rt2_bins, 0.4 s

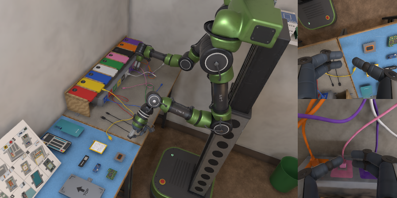R 622 -353 33, 21 -2 -98, -12 99 -5, 15, tips 0 -17 129, 12 15 130, -12 16 131. L 326 331 122, 8 1 -100, 34 94 4, 18, tips 0 18 129, 12 -17 131, -12 -17 131. Base. Camera 82 1015 1063, 21 -70 -68, -93 -36 9

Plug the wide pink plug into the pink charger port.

0 130 128 128 128 128 127 224 128 128 128 128 128 128 128 128 128 127 128 128 128 128 128 218 128 128 128 128 128 128 128 128 128 128 128 128
